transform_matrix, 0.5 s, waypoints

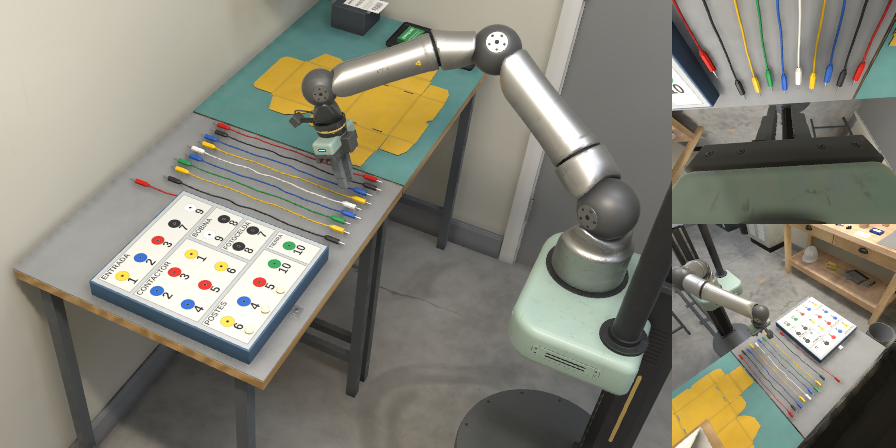R 579 15 102, -33 1 -94, 1 -100 -1, 20. Camera 0 1363 1284, 30 -68 -67, -89 -45 6
matrix: 0.943 0.012 -0.333 0.579 0.016 -1.000 0.009 0.015 -0.333 -0.014 -0.943 0.102; gripper: 0.020

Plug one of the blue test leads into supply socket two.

matrix: 0.940 0.016 -0.341 0.575 0.013 -1.000 -0.011 0.014 -0.342 0.006 -0.940 0.092
